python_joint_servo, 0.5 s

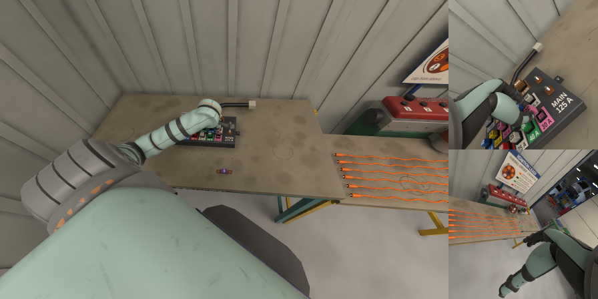R joints 37 136 -33 118 -91 60 -152, 356 -472 398, 0 0 -100, 91 -42 0, 81, tips 13 -10 103, 18 89 104, 3 90 105. L joints 11 45 -15 123 55 -116 100, 414 332 96, 0 0 -100, -86 -51 0, 3, tips 13 -27 104, 14 -47 105, 5 -38 53. Torso joints 360. Base. Camera 65 41 599, 45 33 -83, 57 -82 -2
right.servo_j([0.641, 2.381, -0.578, 2.060, -1.581, 1.052, -2.659])
right.gripper.move(0.081)
right.move_thumb(0.013, -0.010, 0.103)
right.move_index(0.018, 0.089, 0.104)
right.move_middle(0.003, 0.090, 0.105)
left.servo_j([0.189, 0.785, -0.255, 2.145, 0.955, -2.027, 1.738])
left.gripper.move(0.003)
left.move_thumb(0.013, -0.027, 0.104)
left.move_index(0.014, -0.047, 0.105)
left.move_middle(0.005, -0.038, 0.053)
torso.move(0.360)
base.move(0.000, 0.000, 0.000)

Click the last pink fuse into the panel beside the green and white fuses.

left.servo_j([0.156, 0.774, -0.284, 2.116, 0.849, -1.933, 1.732])
left.gripper.move(0.000)
left.move_thumb(0.014, -0.041, 0.100)
left.move_index(0.016, -0.033, 0.100)
